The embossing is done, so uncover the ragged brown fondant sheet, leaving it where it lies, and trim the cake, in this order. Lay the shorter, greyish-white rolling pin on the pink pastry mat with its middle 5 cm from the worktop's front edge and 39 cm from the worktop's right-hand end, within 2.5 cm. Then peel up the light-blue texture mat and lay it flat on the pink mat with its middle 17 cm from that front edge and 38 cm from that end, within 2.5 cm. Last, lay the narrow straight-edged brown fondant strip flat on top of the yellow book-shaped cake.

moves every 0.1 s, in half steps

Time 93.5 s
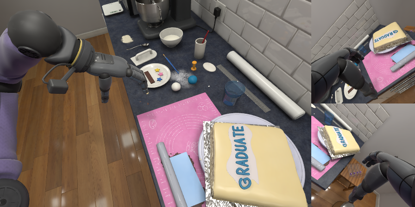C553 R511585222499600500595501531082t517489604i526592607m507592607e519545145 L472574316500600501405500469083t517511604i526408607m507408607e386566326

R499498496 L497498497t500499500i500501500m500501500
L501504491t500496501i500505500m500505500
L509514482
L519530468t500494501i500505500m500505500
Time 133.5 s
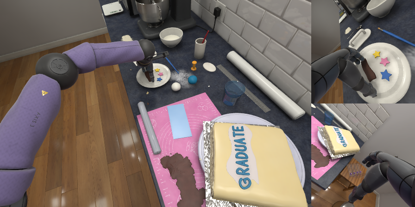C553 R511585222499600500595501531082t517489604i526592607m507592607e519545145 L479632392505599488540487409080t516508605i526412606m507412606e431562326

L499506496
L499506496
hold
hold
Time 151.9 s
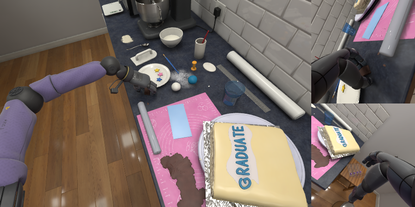C553 R511585222499600500595501531082t517489604i526592607m507592607e519545145 L475636370507597525401504513036t517485606i526434607m507434607e386590327

Lt500495500i500505500m500505500
hold
Li500505500m500505500
Lt500496500i500505500m500505500
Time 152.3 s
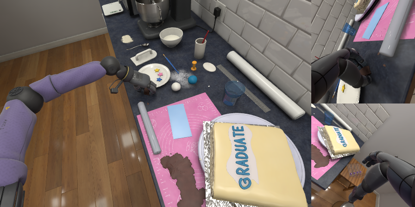C553 R511585222499600500595501531082t517489604i526592607m507592607e519545145 L475635370507597525401504513027t517481606i526438607m507438607e386590327

Lt500496500i500505500m500505500
Lt500496500i500505500m500505500
Lt500498499i500502499m500502499
Lt500496499i500504499m500502499
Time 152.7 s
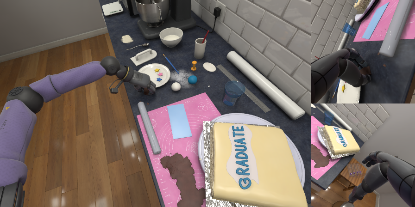C553 R511585222499600500595501531082t517489604i526592607m507592607e519545145 L475635370507597525401504513021t517478606i526442607m507442607e386590327

Lt500495499m500502499
hold
hold
hold
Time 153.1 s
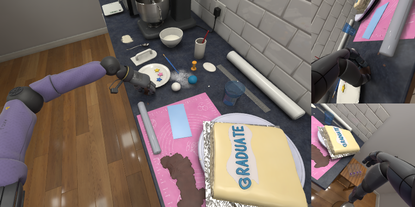C553 R511585222499600500595501531082t517489604i526592607m507592607e519545145 L475636370507597525401504513017t517476605i526443606m507443606e386590327

L499492496
L499488496
L499484498t500498500m500501500
L499482498
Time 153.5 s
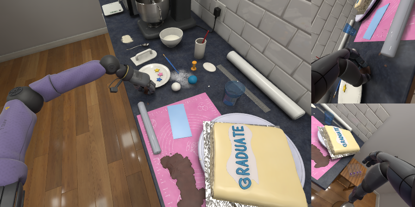C553 R511585222499600500595501531082t517489604i526592607m507592607e519545145 L475634370507597525401504513016t517475605i526444606m507444606e386590327

L500480500
L500478500i500503500m500501500
L501476502m500502500
L499478503
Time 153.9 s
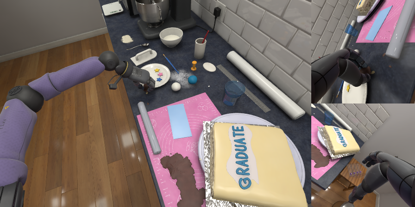C553 R511585222499600500595501531082t517489604i526592607m507592607e519545145 L475630371507597525401504513015t517475605i526445606m507445606e387589328

L498486501
hold
hold
Lt500499500i500501500
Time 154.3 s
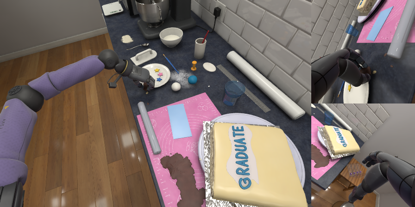C553 R511585222499600500595501531082t517489604i526592607m507592607e519545145 L475629371507597525401504513014t517475605i526445606m507445606e387588328

L499494496
L502484493
L507472489
L511458484
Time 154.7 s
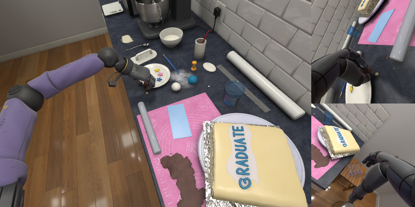C553 R511585222499600500595501531082t517489604i526592607m507592607e519545145 L476626370507597525401503513015t517476606i526445606m507445606e387588328

L516446480
L525432473499500498500
L530422464
L540422455498500501500
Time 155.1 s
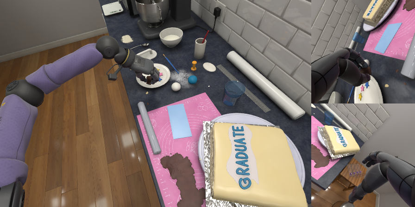C553 R511585222499600500595501531082t517489604i526592607m507592607e519545145 L483611364507597525401504513015t517476606i526445606m507445606e390584329

L548434448
L556452441498502501500
L561466435
L563480430
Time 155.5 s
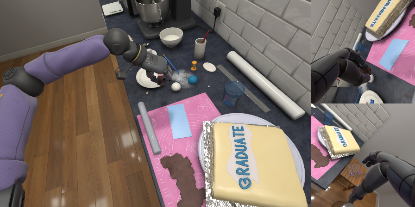C553 R511585222499600500595501531082t517489604i526592607m507592607e519545145 L495602352507597524401503514014t517476606i526445606m507445606e398573330

L565490430
L565496430e554456497
L566496432497502499500e561460494
L565494430e562458490
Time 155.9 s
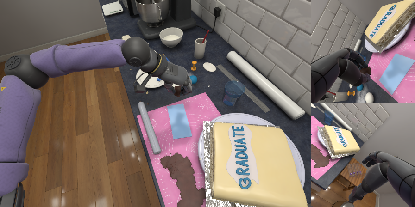C553 R511585222499600500595501531082t517489604i526592607m507592607e519545145 L510602337507597522401504514014t517476606i526445606m507445606e409563329

L565492430e567458486
L565494430e572460482
L567494431e573464478
L566496432
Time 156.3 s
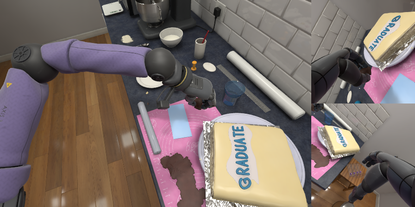C553 R511585222499600500595501531082t517489604i526592607m507592607e519545145 L525601322507597522401504514014t517475606i526445606m507445606e423554325

L566496432498500501500
L565494430
L565496430499502498500
L565500430499502498500
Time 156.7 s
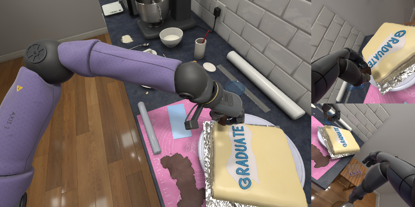C553 R511585222499600500595501531082t517489604i526592607m507592607e519545145 L539602307507598521401504515014t517475606i526445606m507445606e439548318

L563504430
L552510436
L543514445
L529512461e540520482
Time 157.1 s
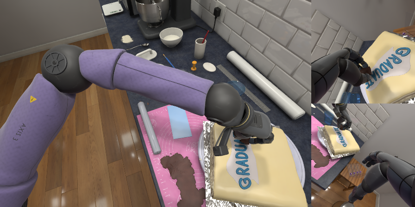C553 R511585222499600500595501531082t517489604i526592607m507592607e519545145 L551605294507598521401504515014t517475606i526445606m507445606e453547309

L516510473e527530497
L504506488
hold
hold
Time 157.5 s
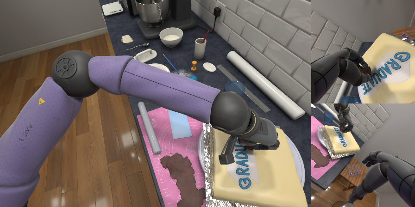C553 R511585222499600500595501531082t517489604i526592607m507592607e518545145 L552606291507598520401504515014t517475606i526446606m507446606e456551309

L499496498
hold
hold
L506502494496502499500e513518500
